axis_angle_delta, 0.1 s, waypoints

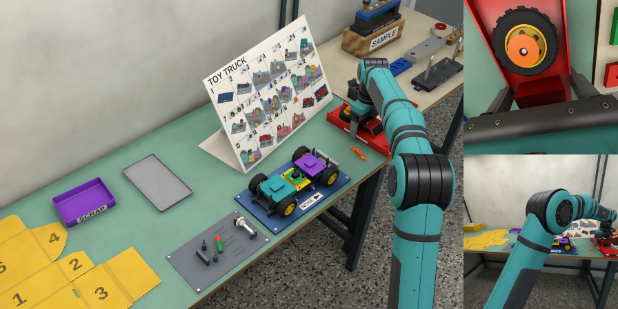R 804 -459 17, -3 0 -100, 21 -98 0, 85. Camera -89 504 1098, 64 -33 -70, -47 -88 -1

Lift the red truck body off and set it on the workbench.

position: 0.0 0.0 0.0; rotation: 0.53 -0.61 0.60 0.1; gripper: 10.0
